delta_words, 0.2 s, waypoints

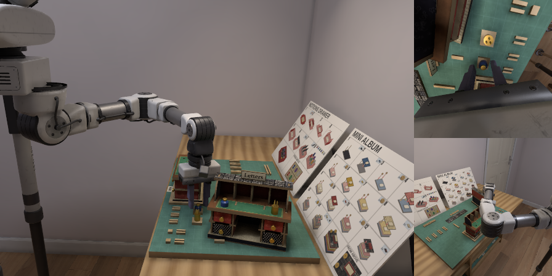R -9 456 848, 0 100 -1, -93 0 -37, 34. Base. Camera 506, 1 29 96, 100 -3 0

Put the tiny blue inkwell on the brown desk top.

R left 1 down 8 tipaway 0 B500500500
